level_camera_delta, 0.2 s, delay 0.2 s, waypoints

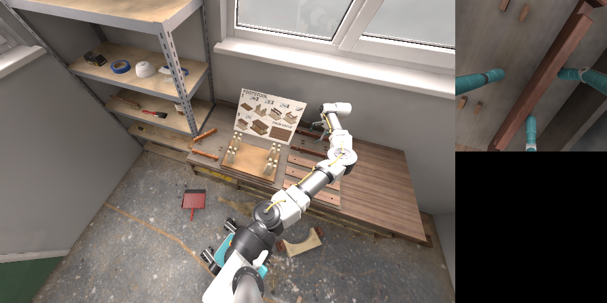R 651 902 643, 9 99 11, 35 -13 93, 84, tips 0 -48 199, 42 24 200, -42 24 200. Base. Head -50 60. Camera 948, 0 87 49, 100 0 0

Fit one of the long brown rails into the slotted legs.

R500500500499499501465t500519501i485491500m515492500 B499500500
